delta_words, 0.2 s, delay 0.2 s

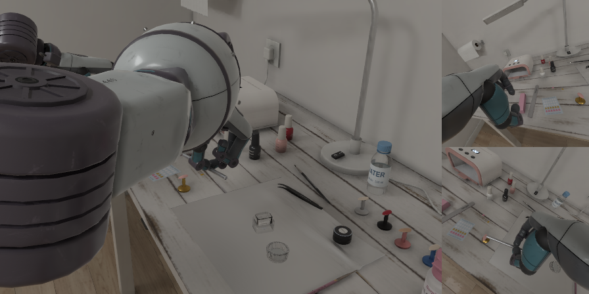R -20 428 761, -34 94 -2, 77 29 57, 0, tips 24 46 133, 28 66 136, 9 56 79. L -247 383 959, 29 95 9, -56 24 -79, 14, tips 24 -34 133, 26 -82 135, 8 -54 93. Camera 524, 0 44 90, 100 -1 0

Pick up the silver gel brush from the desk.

R left 44 up 10 away 29 ccw 9 tipleft 3t502509496i502491494m500500500 L right 66 down 11 near 69 tipaway 3 cw 5 tipright 5 open 1t500501500i500502499m500499500
